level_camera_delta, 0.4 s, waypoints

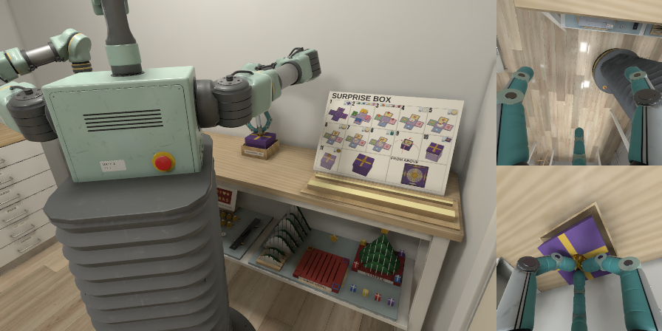R 32 433 1186, 12 99 -7, 0 7 100, 12, tips 0 -14 132, 11 7 131, -12 7 132. L -565 286 1043, 0 100 0, 100 0 9, 142, tips 0 82 147, 71 -41 147, -71 -41 147. Base. Camera 1342, -2 44 90, 100 4 0

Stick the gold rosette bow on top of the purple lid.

R499484497500500500509t500496500i508503503m496502500 L500500500 B500500500
